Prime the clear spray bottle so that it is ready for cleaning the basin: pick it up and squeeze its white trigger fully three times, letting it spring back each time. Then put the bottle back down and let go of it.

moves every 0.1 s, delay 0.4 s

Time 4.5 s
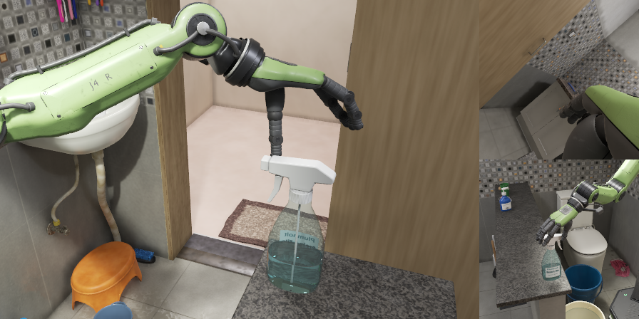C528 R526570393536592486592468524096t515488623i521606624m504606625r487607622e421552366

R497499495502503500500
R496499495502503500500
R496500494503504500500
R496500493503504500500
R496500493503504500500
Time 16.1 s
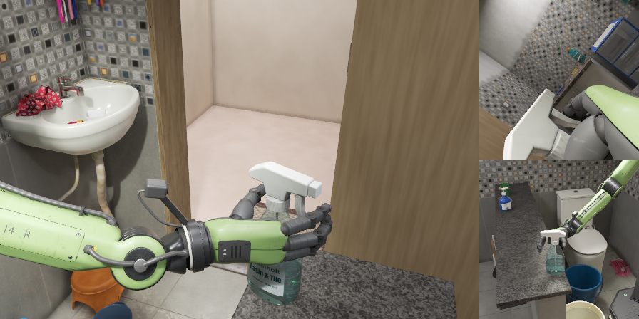C528 R517588376557501582582500443085t515497624i521598625m504598625r488599622e406557348

Rt500506500i500496500m500495500r500495500
Rt500506500i500495500m500495500r500495500
Rt500506500i500495500m500495500r500495500
Rt500505500i500495500m500495500r500495500
Rt500505500i500495500m500495500r500495500
Rt500505500i500495500m500495500r500495500
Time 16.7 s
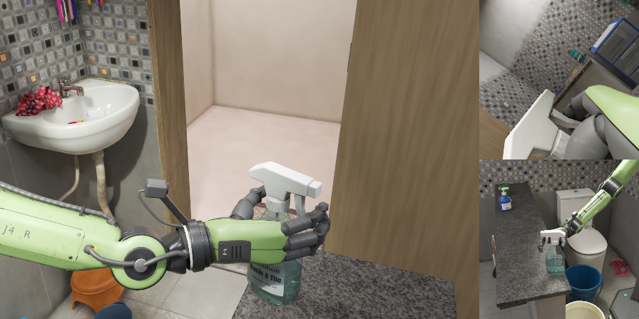C528 R517588376557501582582500443074t515503624i521592625m504592625r488593622e406557348

Rt500504500i500495500m500495500r500495500
Rt500504500i500495500m500495500r500495500
Rt500504500i500495500m500495500r500495500
Rt500504500i500495500m500495500r500495500
Rt500504500i500495500m500495500r500495500
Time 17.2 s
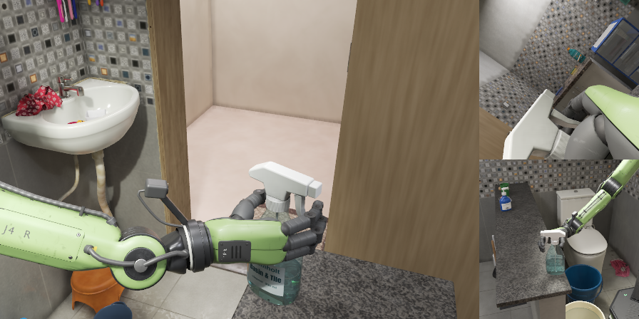C528 R517588376557501582582500443057t515511624i521584625m504584625r488585622e406557348

Rt500503500i500501500m500495500r500495500
Rt500503500i500502500m500495500r500495500
Rt500504500m500495500r500495500
Rt500504500m500498500r500495500
Rt500501500i500499500m500499500r500498500
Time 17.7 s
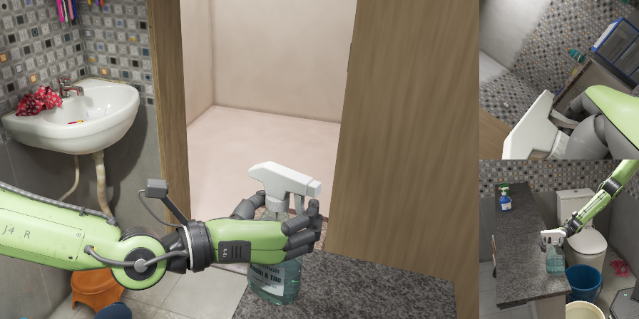C528 R517588376557501582582500443045t515517624i521577626m504577625r488577622e406557348

Rt500505499i500496499m500498499
Rt500510498i500493499m500496498
Rt501512498i500493499m500495499
Ri500494500m500495499r500499500
Ri500494500
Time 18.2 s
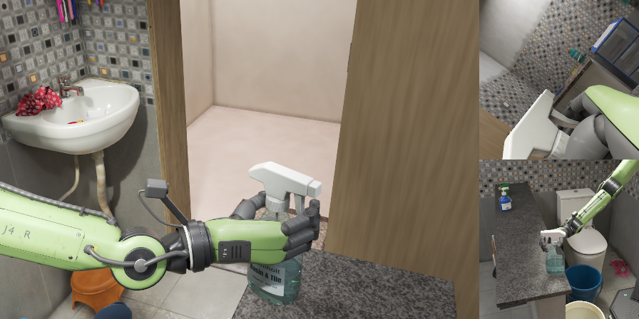C528 R517588376557501582582500443041t515520624i521579626m504573626r488570622e406557348

Rm500495499
Rm500496499
hold
hold
R500497501
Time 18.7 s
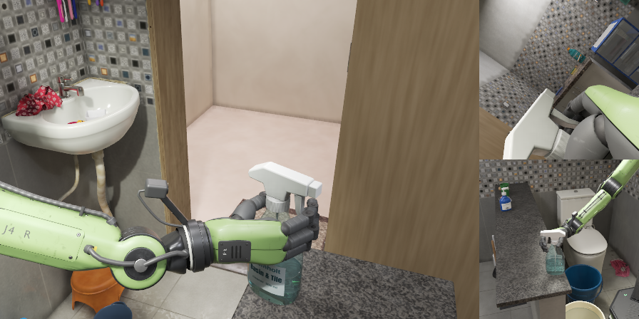C528 R517588376557501582582500443035t516524624i521576625m504571625r488570622e406557348

R500494501
R502490501501499499500
R503487502
R507485505
R512485508500501500500
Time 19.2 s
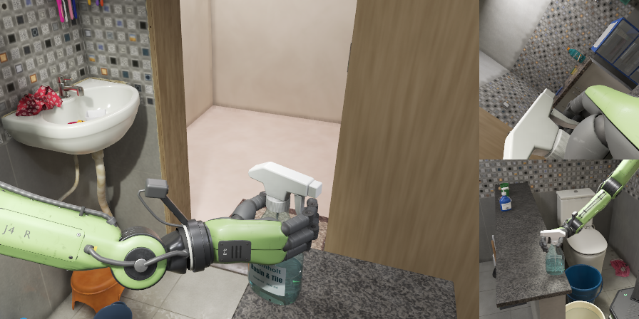C528 R517588376557501582582500443034t515524624i521575625m504570625r488570622e406557348

R515485510500502500500
R516485510500502500500
R514487508500502500500
R510490506
R505494503
